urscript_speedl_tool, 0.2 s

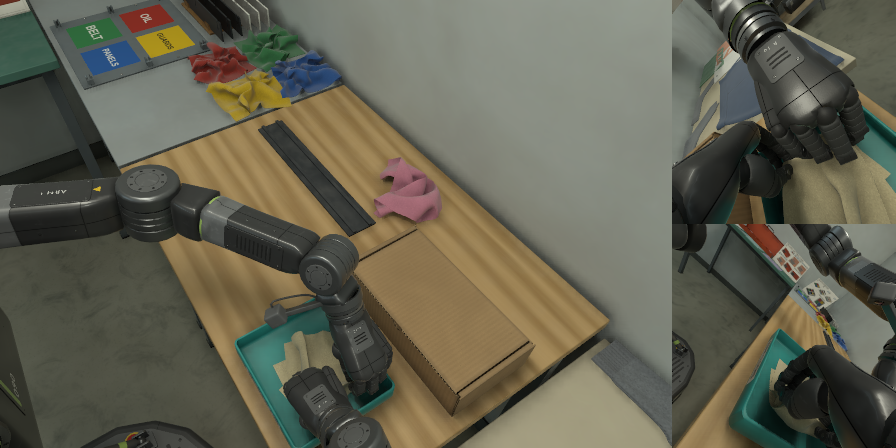R -51 806 314, -8 96 25, -54 -26 80, 0, tips 15 51 120, 21 56 125, 3 57 125, -13 52 122, -28 54 110. L 25 804 363, -5 99 9, -54 -10 83, 0, tips 16 -46 121, 21 -60 125, 5 -55 124, -13 -54 122, -28 -55 110. Base. Camera 841, 0 76 65, 100 0 0

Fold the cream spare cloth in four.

speedl(in_tool([0.000, -0.002, 0.001, 0.00, 0.00, 0.00]), a=5) # right
rq_move(255) # right
set_thumb([0.000, 0.000, 0.000]) # right
set_index([0.000, 0.000, 0.000]) # right
set_middle([0.000, 0.000, 0.000]) # right
set_ring([0.000, 0.000, 0.000]) # right
set_little([0.000, 0.000, 0.000]) # right
speedl(in_tool([-0.003, 0.000, 0.002, 0.00, 0.00, 0.02]), a=5) # left
rq_move(255) # left
set_thumb([0.000, 0.000, 0.000]) # left
set_index([0.000, 0.000, 0.000]) # left
set_middle([0.000, 0.000, 0.000]) # left
set_ring([0.000, 0.000, 0.000]) # left
set_little([0.000, 0.000, 0.000]) # left
set_base([0.000, 0.000, 0.00])
